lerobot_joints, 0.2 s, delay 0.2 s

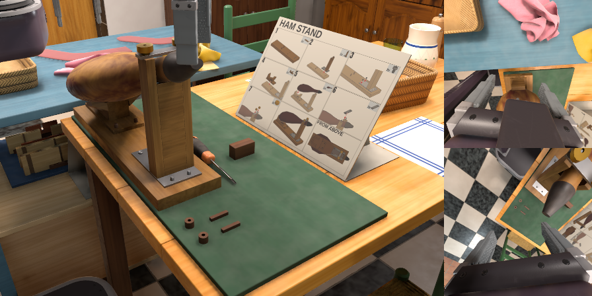R joints 41 6 24 117 0 34 0, 286 -387 1128, -1 1 -100, 66 75 0, 94. L joints 28 20 34 113 0 14 48, 325 332 1017, 0 0 -100, 97 -24 0, 94. Torso joints 857. Base. Camera -22 -930 1310, 47 73 -50, 84 -55 -1
{"right_j1.pos": 41.5, "right_j2.pos": 5.8, "right_j3.pos": 24.0, "right_j4.pos": 117.0, "right_j5.pos": 0.1, "right_j6.pos": 33.8, "right_j7.pos": -0.1, "right_grip.pos": 100, "left_j1.pos": 28.5, "left_j2.pos": 20.1, "left_j3.pos": 33.6, "left_j4.pos": 112.5, "left_j5.pos": -0.2, "left_j6.pos": 13.9, "left_j7.pos": 47.6, "left_grip.pos": 100, "t1.pos": 857.4, "forward.pos": 0.0, "left.pos": 0.0, "turn_left.pos": 0.0}

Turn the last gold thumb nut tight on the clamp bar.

{"right_j1.pos": 44.8, "right_j2.pos": 9.0, "right_j3.pos": 23.8, "right_j4.pos": 113.7, "right_j5.pos": -0.7, "right_j6.pos": 33.8, "right_j7.pos": -22.0, "right_grip.pos": 100, "left_j1.pos": 28.5, "left_j2.pos": 20.1, "left_j3.pos": 33.7, "left_j4.pos": 112.5, "left_j5.pos": -0.3, "left_j6.pos": 13.8, "left_j7.pos": 47.7, "left_grip.pos": 100, "t1.pos": 857.4, "forward.pos": 0.0, "left.pos": 0.0, "turn_left.pos": 0.0}
